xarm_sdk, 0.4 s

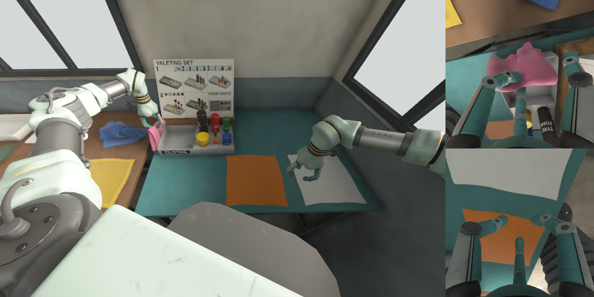R 514 -144 110, 0 0 -100, -100 -3 0, 46, tips 0 -31 147, 27 15 147, -27 15 146. L 506 572 134, -1 0 -100, 75 66 -1, 52, tips 0 85 146, 9 -2 145, -8 -2 145. Base. Head 22 50. Camera 98 31 652, 59 24 -77, 38 -93 0
right.set_servo_cartesian([513.9, -143.5, 110.0, -180.0, 0.0, -88.4])
right.set_gripper_position(277)
right.move_thumb(0.0, -31.5, 146.9)
right.move_index(26.9, 15.1, 146.5)
right.move_middle(-27.0, 15.3, 146.3)
left.set_servo_cartesian([506.1, 572.1, 134.0, -179.6, -0.2, 131.4])
left.set_gripper_position(312)
left.move_thumb(0.0, 85.0, 145.9)
left.move_index(8.7, -1.5, 145.1)
left.move_middle(-8.3, -1.7, 145.2)
base.move(0.0, 0.0, 0.0)
head.move(22.0, 49.9)

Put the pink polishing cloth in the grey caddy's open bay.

right.set_servo_cartesian([514.1, -143.5, 109.9, -180.0, 0.1, -88.4])
right.move_thumb(0.0, -32.0, 146.7)
right.move_index(27.3, 15.5, 146.5)
right.move_middle(-27.2, 15.3, 146.2)
left.set_servo_cartesian([526.9, 526.9, 117.1, -179.7, -0.1, 131.4])
left.set_gripper_position(223)
left.move_index(1.5, -0.7, 141.6)
left.move_middle(-1.5, -0.7, 141.6)
